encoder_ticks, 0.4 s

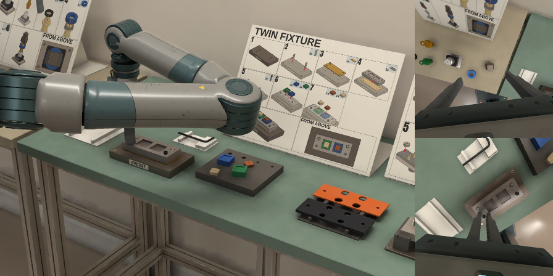R joints 64 74 -52 141 96 -104 135, 377 -361 55, -1 0 -100, -93 -36 0, 14. L joints 114 11 -90 64 -70 104 -124, 672 37 284, 0 0 -100, 0 -100 0, 128. Torso joints 582. Camera -1098 -820 817, 88 16 -45, 17 -98 -1
2780,2885,1455,3651,3139,867,3582,14,3349,2172,1019,2777,1251,3230,632,128,582

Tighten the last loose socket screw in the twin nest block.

2790,2889,1447,3650,3142,872,2874,14,3350,2171,1020,2774,1252,3232,631,128,580
